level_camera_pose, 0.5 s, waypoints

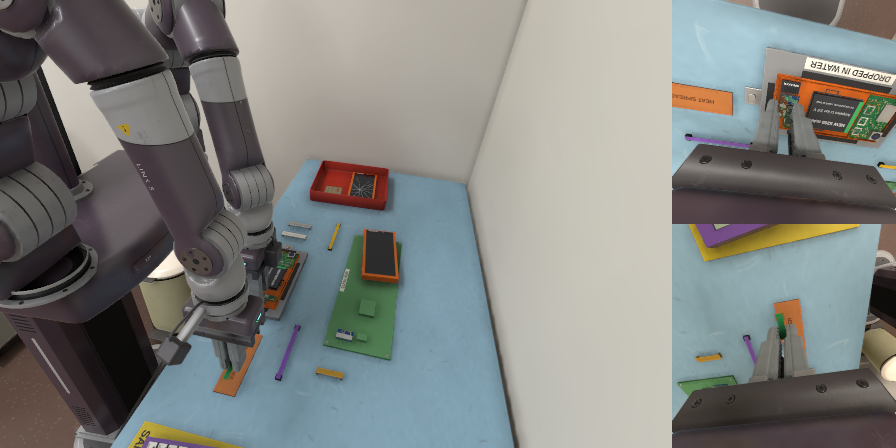R -122 483 322, 1 100 0, -98 1 20, 9. L -115 499 481, 0 100 0, 21 0 98, 17. Base. Camera 540, 4 57 82, 100 -7 0
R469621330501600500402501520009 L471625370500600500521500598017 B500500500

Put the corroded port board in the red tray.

R469621331501600500402501521000 L471628370499600500522500598017
